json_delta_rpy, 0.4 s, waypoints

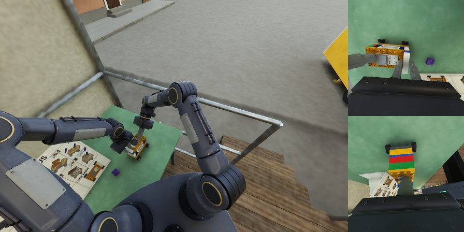R 467 49 122, -50 50 -71, -71 -71 0, 0. L 404 124 135, 0 0 -100, -70 71 0, 20. Base. Camera 44 -25 805, 58 -21 -79, -34 -94 0

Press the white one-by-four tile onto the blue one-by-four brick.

{"right": {"position": {"x": -2.3, "y": -6.6, "z": 22.3}, "rotation": {"roll": -1.0, "pitch": -1.1, "yaw": 1.0}, "grip": 0.36}, "left": {"position": {"x": -1.3, "y": 4.5, "z": 26.3}, "rotation": {"roll": 0.0, "pitch": 0.1, "yaw": 3.0}, "grip": 0.54}, "base": {"forward": 0.1, "left": 0.0, "turn_left": 0.0}}
